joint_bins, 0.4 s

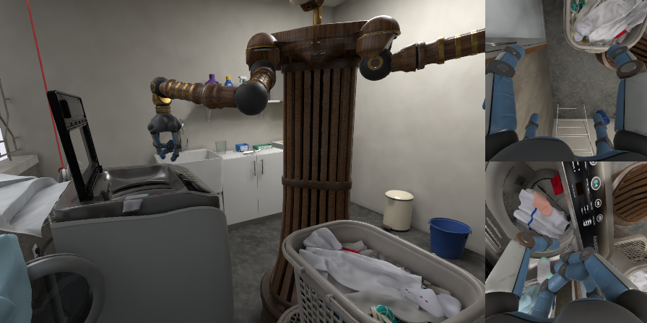R joints -16 75 89 124 103 99 0, 437 -566 1126, 1 -1 -100, 29 96 -1, 46, tips 0 -30 176, -16 0 150, 0 35 179, 25 0 113. L joints 79 96 -79 105 -81 99 -63, 590 524 1310, 0 0 -100, 0 -100 0, 195, tips 0 110 179, 110 0 179, 0 -110 179, -110 0 179. Torso joints 490. Camera 1308 103 1328, -91 -35 -22, -35 94 -4

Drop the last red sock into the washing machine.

78 124 135 158 129 131 143 60 128 128 128 128 128 128 128 128 128 128 128 128 128 128 128 128 128 128 128 255 128 128 128 128 128 128 128 128 128 128 128 128 128
